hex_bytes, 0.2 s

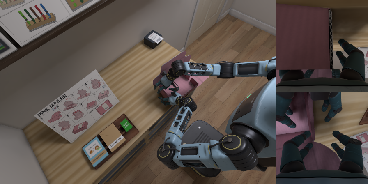R 81 866 465, -39 92 -4, -73 -33 -60, 54, tips 19 -35 131, 19 35 131, -19 35 131, -19 -35 131. L 121 930 436, -48 65 59, -77 1 -64, 83, tips 18 49 131, 19 -50 131, -19 -49 131, -19 49 131. Base. Camera 1774, -7 89 45, 100 8 0

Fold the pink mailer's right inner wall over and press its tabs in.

8885F56EC82683D80F83F8008008008008008008008008008008008007EB8037EE80080080041E800800800800800800800800800800800800800800800
